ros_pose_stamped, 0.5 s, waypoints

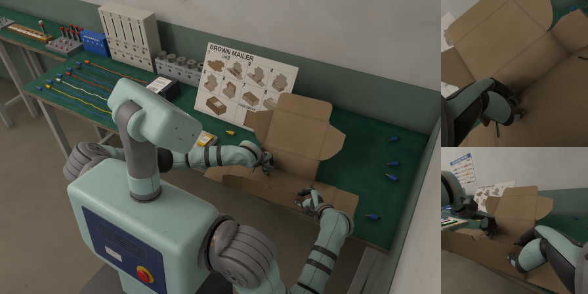R 460 -202 55, 0 77 -64, 98 12 15, 0, tips 12 35 100, 14 49 103, 3 48 102. L 558 -51 14, 4 -19 -98, -99 -12 -2, 11, tips 13 -30 103, 18 -53 105, 4 -55 103. Base. Camera -280 -434 1037, 59 42 -70, 54 -84 -5
right_pose: {position: {x: 0.4602, y: -0.2022, z: 0.0554}, orientation: {x: -0.576, y: -0.698, z: -0.329, w: 0.269}}
right_gripper: {position: 0.0003}
right_thumb: {thumb_x: 0.0118, thumb_y: 0.0354, thumb_z: 0.1001}
right_index: {index_x: 0.0145, index_y: 0.0491, index_z: 0.1030}
right_middle: {middle_x: 0.0032, middle_y: 0.0476, middle_z: 0.1015}
left_pose: {position: {x: 0.5582, y: -0.0511, z: 0.0137}, orientation: {x: 0.746, y: -0.659, z: 0.076, w: 0.057}}
left_gripper: {position: 0.0110}
left_thumb: {thumb_x: 0.0132, thumb_y: -0.0304, thumb_z: 0.1027}
left_index: {index_x: 0.0177, index_y: -0.0532, index_z: 0.1048}
left_middle: {middle_x: 0.0038, middle_y: -0.0548, middle_z: 0.1025}
base: {forward: 0.0000, left: 0.0000, turn_left: 0.000}

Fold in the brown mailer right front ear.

right_pose: {position: {x: 0.4680, y: -0.2359, z: 0.0686}, orientation: {x: -0.575, y: -0.699, z: -0.327, w: 0.270}}
right_gripper: {position: 0.0040}
right_thumb: {thumb_x: 0.0117, thumb_y: 0.0346, thumb_z: 0.0999}
right_index: {index_x: 0.0152, index_y: 0.0515, index_z: 0.1027}
right_middle: {middle_x: 0.0037, middle_y: 0.0503, middle_z: 0.1011}
left_pose: {position: {x: 0.5567, y: -0.0513, z: 0.0041}, orientation: {x: 0.746, y: -0.658, z: 0.073, w: 0.063}}
left_gripper: {position: 0.0199}
left_thumb: {thumb_x: 0.0127, thumb_y: -0.0241, thumb_z: 0.1045}
left_index: {index_x: 0.0178, index_y: -0.0547, index_z: 0.1053}
left_middle: {middle_x: 0.0036, middle_y: -0.0560, middle_z: 0.1048}
base: {forward: 0.0000, left: 0.0001, turn_left: 0.000}
